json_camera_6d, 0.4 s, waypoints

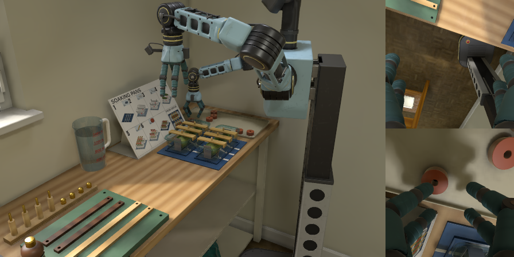R 8 -80 2044, 2 92 40, 98 6 -20, 37, tips 18 -26 131, 19 27 132, -19 26 131, -19 -26 131. L -57 -134 1176, 2 91 41, 26 -40 88, 112, tips 19 66 131, 19 -66 131, -19 -66 131, -19 66 131. Base. Camera 824, -2 -91 -41
{"right": {"position": [0.008, -0.080, 2.044], "rotation": [0.209, -0.398, 0.893, 0.978, 0.064, -0.201], "gripper": 0.037, "thumb": [0.018, -0.026, 0.131], "index": [0.019, 0.027, 0.132], "middle": [-0.019, 0.026, 0.131], "ring": [-0.019, -0.026, 0.131]}, "left": {"position": [-0.057, -0.134, 1.176], "rotation": [-0.966, -0.089, 0.242, 0.258, -0.399, 0.880], "gripper": 0.112, "thumb": [0.019, 0.066, 0.131], "index": [0.019, -0.066, 0.131], "middle": [-0.019, -0.066, 0.131], "ring": [-0.019, 0.066, 0.131]}, "base": [0.000, 0.000, 0.000]}

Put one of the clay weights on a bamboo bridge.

{"right": {"position": [-0.010, -0.082, 2.064], "rotation": [0.265, -0.400, 0.877, 0.964, 0.094, -0.248], "gripper": 0.037, "thumb": [0.018, -0.026, 0.131], "index": [0.019, 0.027, 0.132], "middle": [-0.019, 0.026, 0.131], "ring": [-0.019, -0.026, 0.131]}, "left": {"position": [-0.057, -0.133, 1.175], "rotation": [-0.966, -0.089, 0.242, 0.258, -0.401, 0.879], "gripper": 0.112, "thumb": [0.019, 0.066, 0.131], "index": [0.019, -0.066, 0.131], "middle": [-0.019, -0.066, 0.131], "ring": [-0.019, 0.066, 0.131]}, "base": [0.000, 0.000, 0.000]}
